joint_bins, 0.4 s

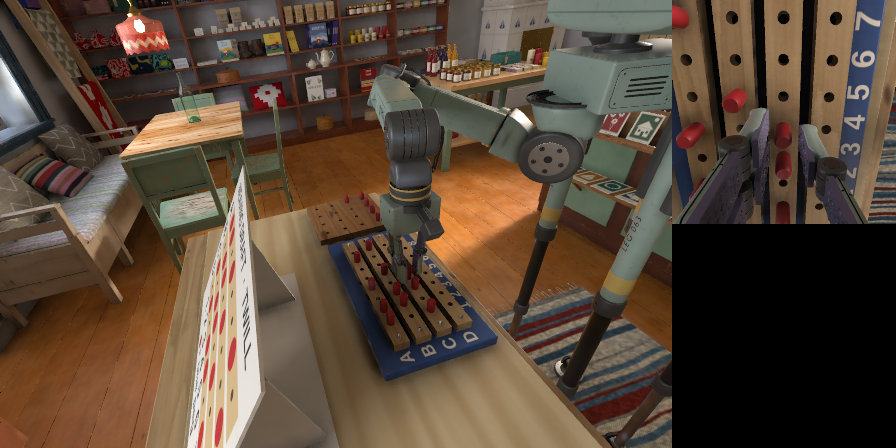R joints 33 108 -78 124 -68 89 -16, 542 205 77, 0 0 -100, -94 -33 0, 23. Torso joints 617. Base. Camera 604 661 472, 11 -83 -54, -99 -6 -11

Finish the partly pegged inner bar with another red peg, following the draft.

151 128 144 126 137 141 108 48 128 128 128 128
